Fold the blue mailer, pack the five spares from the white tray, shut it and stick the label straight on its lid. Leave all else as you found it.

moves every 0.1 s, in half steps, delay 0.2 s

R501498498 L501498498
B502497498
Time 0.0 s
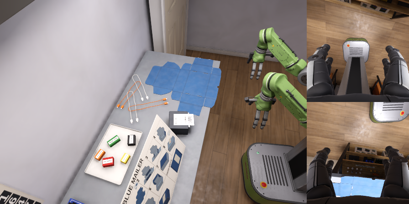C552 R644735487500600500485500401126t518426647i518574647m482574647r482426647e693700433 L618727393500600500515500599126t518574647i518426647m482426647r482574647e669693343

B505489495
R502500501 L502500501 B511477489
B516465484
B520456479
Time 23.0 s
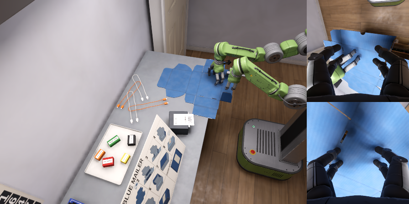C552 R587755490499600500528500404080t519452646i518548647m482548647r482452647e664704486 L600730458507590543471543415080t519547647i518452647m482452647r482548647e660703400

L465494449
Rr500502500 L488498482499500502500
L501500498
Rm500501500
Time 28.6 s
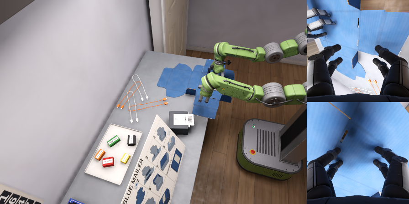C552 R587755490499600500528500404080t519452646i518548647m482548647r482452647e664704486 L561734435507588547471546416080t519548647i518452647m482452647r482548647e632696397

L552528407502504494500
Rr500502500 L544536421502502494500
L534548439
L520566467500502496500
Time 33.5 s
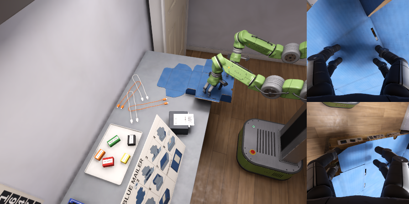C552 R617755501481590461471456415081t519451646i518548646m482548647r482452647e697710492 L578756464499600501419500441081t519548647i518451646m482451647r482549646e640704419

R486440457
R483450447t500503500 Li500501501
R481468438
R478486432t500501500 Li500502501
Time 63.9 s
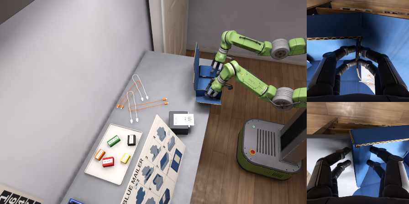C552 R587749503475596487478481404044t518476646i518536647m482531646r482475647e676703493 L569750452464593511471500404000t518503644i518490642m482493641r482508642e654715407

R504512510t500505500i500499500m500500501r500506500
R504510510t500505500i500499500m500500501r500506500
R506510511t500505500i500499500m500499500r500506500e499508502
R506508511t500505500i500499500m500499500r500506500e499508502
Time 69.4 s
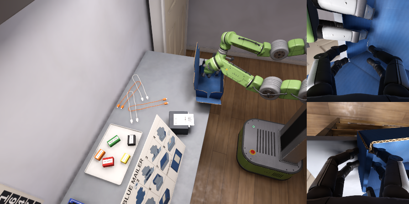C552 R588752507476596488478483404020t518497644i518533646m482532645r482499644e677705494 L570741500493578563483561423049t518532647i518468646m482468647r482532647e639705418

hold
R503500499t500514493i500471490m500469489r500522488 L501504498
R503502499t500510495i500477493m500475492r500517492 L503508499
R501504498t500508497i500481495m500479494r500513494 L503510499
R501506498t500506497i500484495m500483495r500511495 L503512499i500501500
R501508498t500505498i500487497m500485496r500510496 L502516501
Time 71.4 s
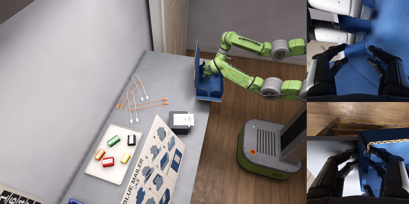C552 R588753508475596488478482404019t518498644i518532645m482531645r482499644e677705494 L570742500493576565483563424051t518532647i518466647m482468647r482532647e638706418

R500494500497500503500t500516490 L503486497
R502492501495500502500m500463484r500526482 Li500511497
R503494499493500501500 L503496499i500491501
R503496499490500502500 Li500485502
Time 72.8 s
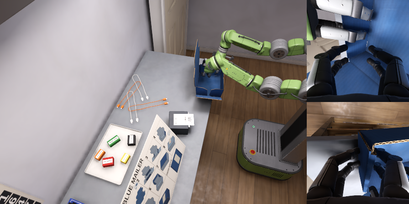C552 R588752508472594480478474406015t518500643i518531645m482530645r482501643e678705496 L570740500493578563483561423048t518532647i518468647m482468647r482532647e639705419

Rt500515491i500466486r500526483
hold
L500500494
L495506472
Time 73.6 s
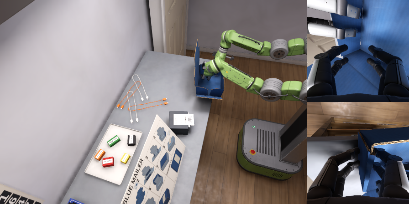C552 R588752508472594480478474406016t518499643i518531645m482530645r482500644e678705496 L568742492492579561483560422048t518532647i518468647m482468647r482532647e639706415

L498528488
L502530496
L503528499
L503518499
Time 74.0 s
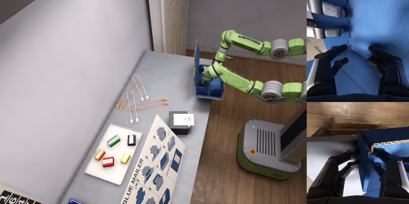C552 R588752508473594480478474406015t518499643i518531645m482530645r482500644e678705496 L567748488492579561482559421046t518531646i518468647m482468647r482532647e639708413

Lt501503501
R501494498497500501500
Rt500514492i500465485m500463483r500525484 Lt501505501
hold
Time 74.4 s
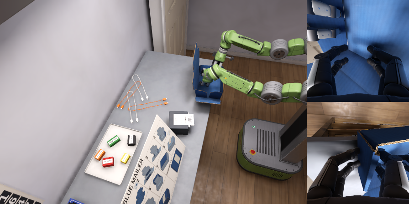C552 R588752508473594481478475406015t518500643i518531645m482530645r482501644e677705496 L567750488492579561482559421045t518529646i518468647m482468647r482532647e640709413

Lt500506501
Ri500489500m500487499
Ri500493502m500493502 Lt500507502
hold
Rt500511494i500487500m500487500r500521487 L504506500500500500500t500507502
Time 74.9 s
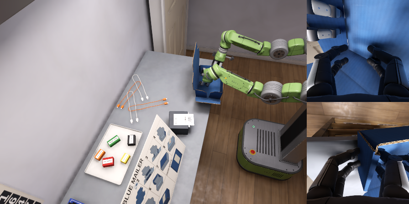C552 R588752508473594481478475406017t518502642i518535647m482534647r482503643e677705496 L567750488492579560482558421046t518530646i518468647m482468647r482532647e639709413

Ri500486500m500486500r500518488
Rt500508495i500487500m500486500
Rt500508495i500488500m500488500r500517488 Lt501507501
hold
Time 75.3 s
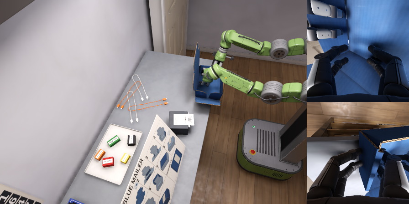C552 R588752508473594480478473406017t518504642i518537649m482536650r482505643e678705496 L567750488492579560482558421047t518531647i518468647m482468647r482532647e639709413

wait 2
Rt500504498i500494500m500494500r500509495
Rt500499500i500499500m500499500r500501500
Ri500501500m500501500r500499500
Rt500499499i500501499m500501499r500499499
Rt500499499i500502499m500502499r500499498
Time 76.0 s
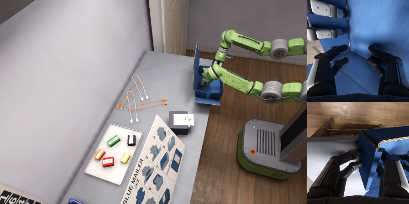C552 R588752508472594479479473406020t518502642i518538650m482537650r482504644e678705496 L567750488492579560482558421048t519532647i518468647m482468647r482532647e639709413

Rt500498500i500502500m500502500r500499499
Rt500483502i500504498m500504498r500485501
R502500501t500471503i500506497m500506497r500468502
Rt500476503i500505496m500504496r500472502
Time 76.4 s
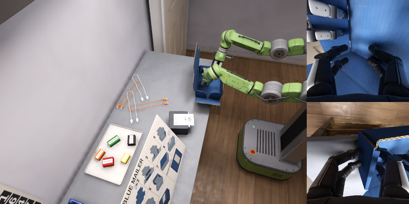C552 R588752507472594480479473406027t518500642i518542650m482541650r482501643e677705496 L567750488492579560482558421048t519532647i518468647m482468647r482532647e639709413

Rt500486502i500502497m500502497r500482502
R502500496501500498500i500499498m500499498 Lt500506501
R499500491504500495500i500497499m500497499r500498501
R498500488507500494500i500496499
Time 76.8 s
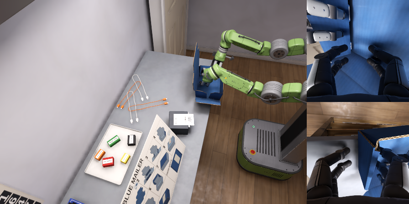C552 R588752507473594480478473406060t518473646i518549646m482546646r482473646e677705496 L567750488492579560482558421047t519532647i518468647m482468647r482532647e639709413

R497502486508500492500i500496500m500497500
R497502486508500492500i500496500m500497500
R497502486508498492500i500496501m500498501
R498502488508498492500
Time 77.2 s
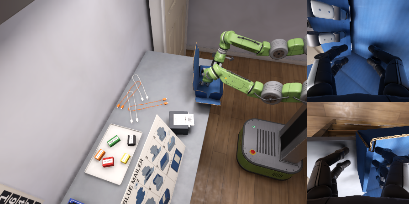C552 R587752505477596484477479405057t518472646i518546645m482544645r482472646e675704494 L567750488492579560482558421048t518532647i518468647m482468647r482532647e639709413

R499504493506500490500i500497501
R499508497506500490500i500498501m500498500
R499510497506498490500i500498501m500498500
R501508498506498492500i500499501
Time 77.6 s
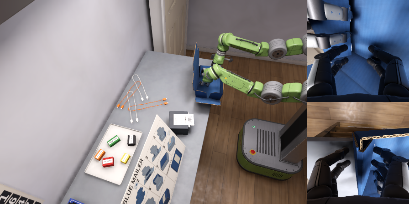C552 R587753503484598489476485404055t518472646i518543646m482542646r482472646e671702493 L567750488492579560482558421048t518532647i518468647m482468647r482532647e639709413

Ri500499501m500498501 Lt500507500
Ri500499501m500498501
Ri500499501m500497501 L503504499
hold
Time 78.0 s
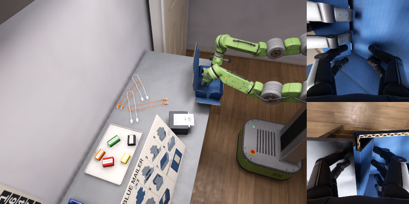C552 R586755503489599491477489403055t518472646i518543647m482542646r482472646e669701493 L567750488492579560482558421047t518532646i518468647m482468647r482532647e639709413

hold
Rm500497500 Lt500506501
hold
Ri500500499m500497500
Rt500501500i500499499m500499500r500502500 Lt501506502
Rt500504500i500496499r500505500
Ri500495500m500500499
Rt500504500i500499500m500500499r500505500 Lt500505501
Rt500504500i500501500m500499500r500505500
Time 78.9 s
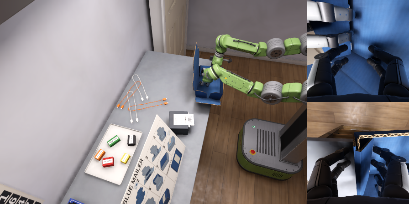C552 R586755503488599491477489403052t518475646i518543647m482541647r482475646e669701493 L567750488492579560482559421048t519532647i518468647m482468647r482532647e639709413

R502498501t500504500m500500501
Rt500504500r500505500
Rt500504500r500505500
Rt500504501m500500499
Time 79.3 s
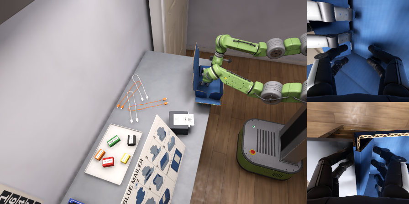C552 R587754503488599492477489403048t518480646i518544647m482542647r482480646e669701493 L567750488492579560482558421047t519532647i518468647m482468647r482532647e639709413

Rt500504500r500505500
Rt500504500r500505500
Rt500505500r500502500
Rt500509497i500484499m500484499r500513495
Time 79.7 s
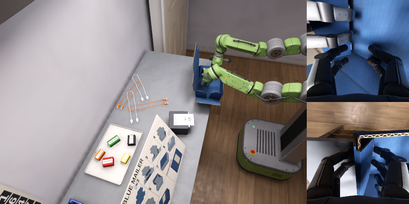C552 R587754503488599492477489403044t518484647i518544647m482543646r482485647e669701493 L567750488492579560482558421047t519532647i518468647m482468647r482532647e639709413

Rt500519490i500466493m500466493r500528485
Rt500528482i500452484m500453484r500539473
Rt500526484i500460486m500461486r500537475
Rt500523486i500465487m500465487r500535477
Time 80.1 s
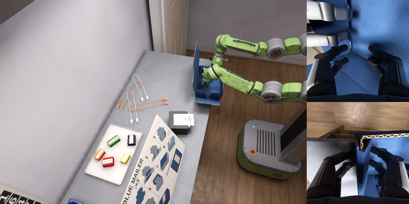C552 R587755504489599492477489403028t518490644i518534646m482532646r482490644e669701493 L567750488492579560482558421048t519532647i518468647m482468647r482532647e639709413

Rt500522487r500533478 Lt500504501
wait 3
Lt500503501
hold
hold
R499492497
hold
R499494497t500521488i500465487m500465487r500533479
Lt499503500
hold
hold
R499496497497500501500 L504506502
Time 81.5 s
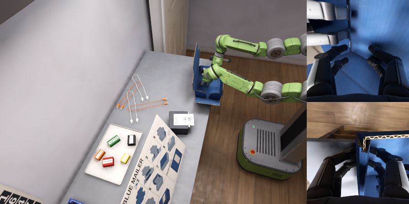C552 R587755504489599492476489403026t518491644i518533646m482532645r482491644e669701493 L567750488492580560482558421047t518532646i518468647m482468647r482532647e639708413

R500498500495500502500 L504508500
R500498500494500504500 Lt501503501
R500496500492500503500
R501496498493500501500t500520489m500464486r500532480 Lt501504502
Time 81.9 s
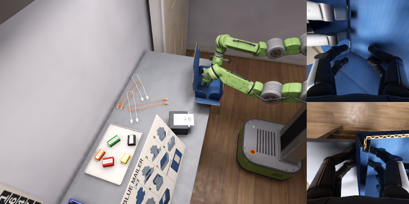C552 R587755504488599489476487404026t518491644i518533646m482532646r482492644e670701494 L567750488492580560482558421047t518531646i518468647m482468647r482532647e639709413

R501496498493500501500
R501496498493500501500 Lt501505502
R499496497492500503500 L504506502
R499496497492500503500i500464486r500531481
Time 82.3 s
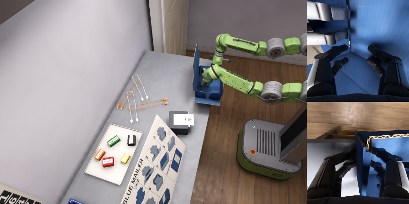C552 R587756504487598485476483404026t518492643i518533646m482532646r482492644e670701495 L567750488492580560482558421046t518531647i518468647m482468647r482532647e639709413

R501496498492500503500
Lt500505501
R499496497
hold
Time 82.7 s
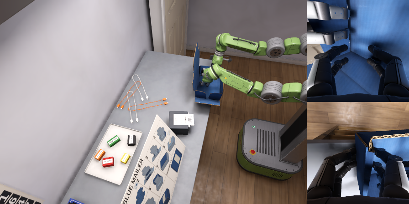C552 R587756504486597482477479405025t518492643i518533646m482532646r482492643e670701495 L567750488492580560482558421047t519531647i518468647m482468647r482532647e639709413

Rt500519490m500463485r500530482
Lt500505500
hold
L504504500t500500501i500502500m500502500r500497500
L504480495500500500500t500497501i500505500m500505500r500494500
L505454487496500500500t500496501
L507440462486502503500t500498500i500501500m500501500r500499500
Rt500518491m500463484r500529483 L514446435475502503500t500493498i500508498m500508498r500492498
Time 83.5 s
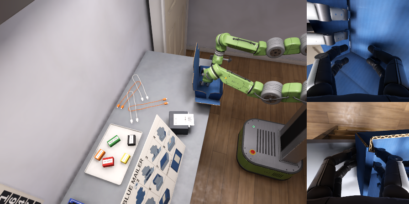C552 R586755504486597482477479405025t518492643i518533646m482532646r482492643e670701495 L567748488492580559482557420043t518530647i518471647m482470647r482529647e639708413

L515452417469502502500t500498500i500502500m500502500r500499500
L513456412466504503500t500496499i500505499m500505499r500495499
L510464413462504502500t500501501i500498501m500499501r500502501
L506474414460504503500t500501500
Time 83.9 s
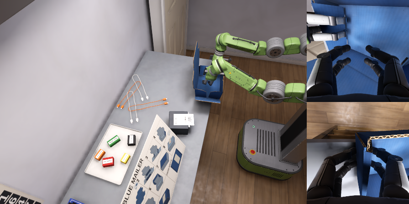C552 R587755504486597481477478405025t518492644i518533646m482532646r482492644e670701495 L569737473491589544480542412033t518525646i518476646m482475646r482524646e641704411

L498486417457502504500e492480503
L492498421455502503500e490486509
L492512440464500502500e491496507
Re497498501 L495528461475500503500e495510507
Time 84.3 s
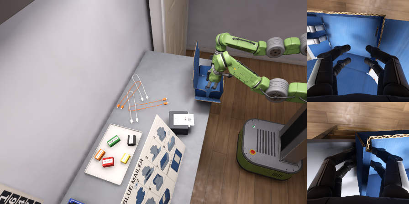C552 R586755504486597481477478405025t518492644i518533646m482532646r482492644e670701495 L570733455489598518477515404035t518526647i518474647m482475647r482525647e641700411

L498542480485500500500
L501548492
L503552497
Rt500517491i500464485r500528484 L503550499
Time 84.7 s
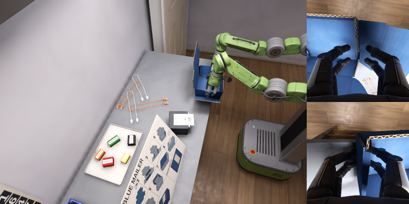C552 R586755504486597481477478405025t518492644i518533646m482532646r482492644e670701495 L568740447488599502477500403036t518526646i518474647m482475647r482525647e641703411

L503530499
L503510499
hold
hold
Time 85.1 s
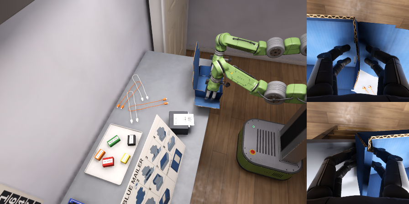C552 R586755504486597482477479405025t518492644i518533646m482532646r482492644e670701495 L568749447488599502477499403035t518526646i518474647m482475647r482525647e642706411

L498498499t500498500i500502500m500502500r500497500
L496498500t500496500i500505500m500505500r500494500
L496498500t500496500
L496498500t500496500i500505500m500505500r500494500
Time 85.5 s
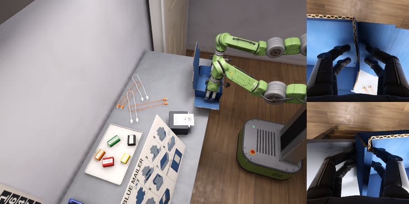C552 R586755504486597482477479405025t518492644i518533646m482532646r482492644e670701495 L568749447488599502477499403032t518524646i518476647m482476647r482523647e641706411

Lt500496500i500505500m500505500r500494500
Lt500496501i500505500m500505500r500494500
Lt500496501i500505500m500505500r500494500
Lt500496500i500505500m500505500r500494500
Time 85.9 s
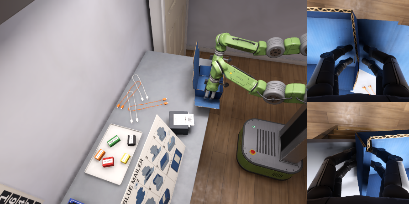C552 R586755504486597482477479405025t518492644i518533646m482532646r482492644e670701495 L567749447488599502477499403021t518518646i518482647m482482647r482516647e641706411

Lt500494500i500505500m500505500r500494500
Rt500516492m500463483r500527485 Lt500494500i500505500m500505500r500494500
Lt500495500i500505500m500505500r500494500
Lt500495500i500505500m500505500r500494500
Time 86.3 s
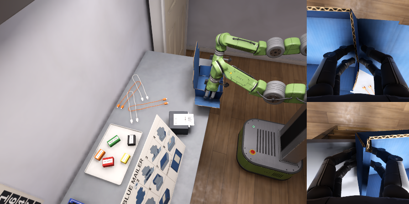C552 R586755504486597482477479405025t518492644i518533646m482532646r482492644e670701495 L567749447488599502477499403009t518512647i518487647m482487647r482510647e641706411

Lt500495500i500505500m500505500
Lt500495500i500505500m500501500r500499499
Lt500495497i500508496m500509496r500490495
Lt500485491i500524486m500525486r500474484
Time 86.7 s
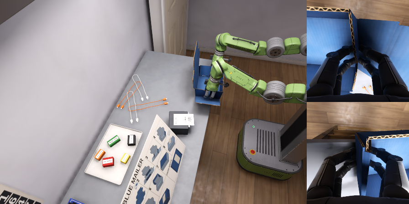C552 R586755504486597482477479405025t518491644i518532646m482531645r482492644e670701495 L567749447488599502477499403000t518507647i518491647m482490648r482507648e641706411

Rt500513494i500472490m500471489r500521489 Lt500475484i500537474m500537475r500462473
Rt500504498i500490498m500490498r500508497 Lt500473482i500538472m500540471r500460470
Rt500499500i500501500m500501500r500500501
Rt500499500i500501500m500501500r500499500
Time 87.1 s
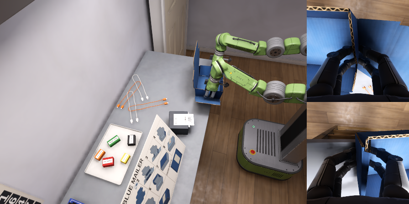C552 R586755504486597482477479405026t518491644i518533646m482532646r482491644e670701495 L567749447488599502477499403000t518506646i518493646m482492646r482504646e641706411

Rt500499500i500501500m500501500r500499500 Lr500462471
Rt500498500r500499499
Rt500492500i500503500m500503500r500493500
Rt500479501i500509500m500509500r500479501
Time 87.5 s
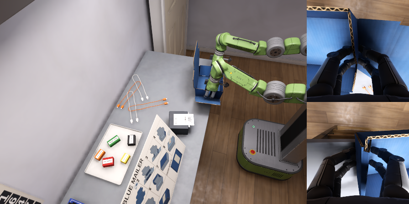C552 R586755504485597481477478405033t518488645i518537646m482536646r482489645e670701495 L567749447488599502477499403000t518505645i518493646m482492646r482504646e641706411

Ri500510500m500511500r500478501
Ri500509500m500510500r500485501
Rt500490502i500506501m500504501
R503500497502500501500t500492502m500499501
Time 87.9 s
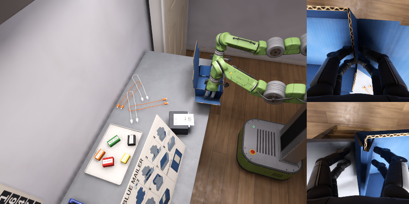C552 R586755504485597481477478405059t518472645i518547646m482546646r482469646e670701495 L567749447488599502477500403000t518505645i518493646m482492646r482504646e641706411

R504496495503500503500t500491502m500497500
R503494493502500505500i500497500m500496500
R503492493502502505500i500494500 L503498499
R503490493502502505500t501497501i500493500m500497500 L503502499501500503500
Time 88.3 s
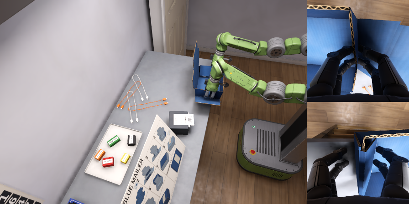C552 R586754503484597482477479405069t518465647i518550647m482547647r482468646e671701495 L567749447488599502477500403000t518505645i518493646m482492646r482504646e641706411

R504490491504500506500t500502500m500497500 L504506502502500505500
R504490491505500504500t500504500i500495500m500499500 L504508502501500507500
R504490491503502503500t500505499i500495499m500499500 L504508502501500507500
R501490492502502505500m500498500 L504508502501500507500
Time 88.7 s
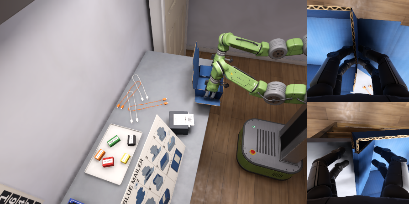C552 R587752501480597485477481405064t518465647i518545647m482544647r482468646e674702493 L567750448485599503477500403000t518505645i518493646m482492646r482504646e643708411

R501488492504500506500m500496500 L504508502501500507500
R503490493i500498500m500495500 L504510502501500507500
R503490493503500503500m500495500 L502508501
Rm500495500 L502506501
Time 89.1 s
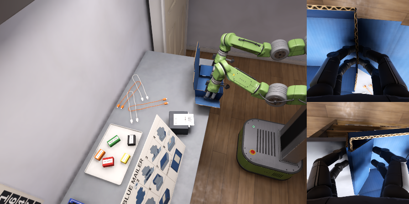C552 R587750500477596487477482404058t519468646i518542646m482541647r482468646e676703492 L567752448481598504477500403000t518505645i518493646m482492646r482504646e645710410

Rm500495500 L503504499499500502500
R500498500
Rt500501500i500497500r500502500
Rt500506499i500490500m500491499r500509499
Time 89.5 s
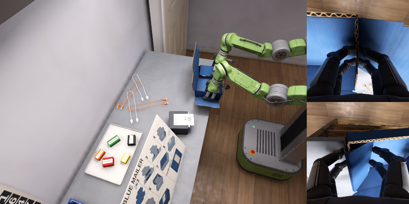C552 R587749499476596488477482404058t519468646i518542646m482536647r482468646e676703491 L567753448480598504477499403000t518505645i518493645m482492646r482504646e646711410

hold
Rt500507499i500490500m500491499r500509499 Lt500487493i500521488m500522488r500479488
R502500501t500508499i500492499m500492499r500511498 Lt500499500i500501500m500501500r500499500
R502502501t500510498i500492498m500492498r500512497 L503492499500500500500t500501500i500499500m500499500r500501500
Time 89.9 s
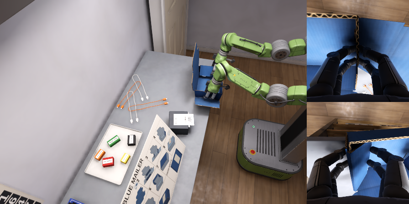C552 R587749499476596488477482404047t519471646i518534646m482529646r482472646e676703491 L567753448480598504477499403000t518506645i518493645m482492646r482504646e646711410

R500502500t500510498i500490498m500491498r500513497 L504472500501500498500t500501500i500498500m500499500r500501500
R499502502t500510498i500489498m500488497r500513497 L503452497500500496500t500501499m500499499r500501499
R503502503t500509498i500488498m500486497r500513497 L503440497498500495500t500502499i500498499m500498499r500501499
R503502503t500509498i500487498m500486496r500513496 L505436498498500495500t500509500i500491500m500491500r500511499
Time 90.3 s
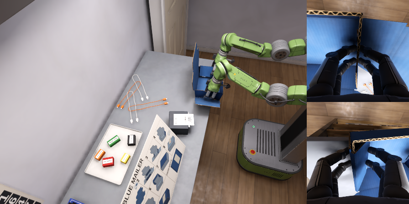C552 R586750500476596488477482404036t519478645i518530645m482526645r482479645e676703492 L567748448481598504477500403002t518508646i518490646m482489647r482507647e644708410

R503502503t500509497i500485496m500484495r500514495 L506436500499500493500t500515501i500486501m500487501r500516500
Rt500509497i500484496m500482494r500514495 L504450500t500512501i500488501m500489500
R502502501t500510497i500482495m500481494r500515495 L501476498499500497500m500494500
R502502501i500481495m500480494r500516495 Lr500503500
